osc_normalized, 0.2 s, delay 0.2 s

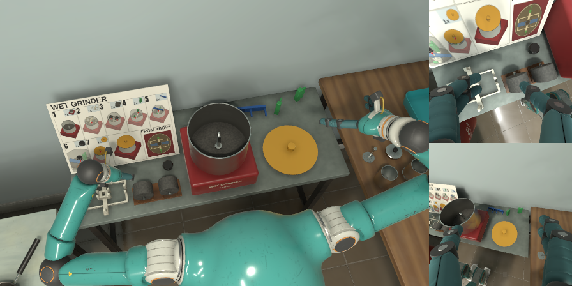R 332 -315 498, 73 21 -65, 26 -97 -2, 126, tips 0 -75 146, 12 74 147, -12 74 147. L 421 364 155, 31 -19 -93, -36 -93 7, 65, tips 0 42 146, 12 -41 147, -12 -41 147. Base. Camera -155 161 1402, 45 -10 -89, -19 -98 1

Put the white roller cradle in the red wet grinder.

[0.000, 0.000, 0.000, 0.000, 0.000, 0.000, -1.00, 0.000, 0.000, 0.000, 0.000, 0.000, 0.000, 0.000, 0.000, 0.000, -0.015, 0.148, -0.076, 0.059, 0.154, 0.160, -0.05, 0.000, 0.000, 0.000, 0.000, 0.000, 0.000, 0.000, 0.000, 0.000, 0.000, 0.000, 0.000]
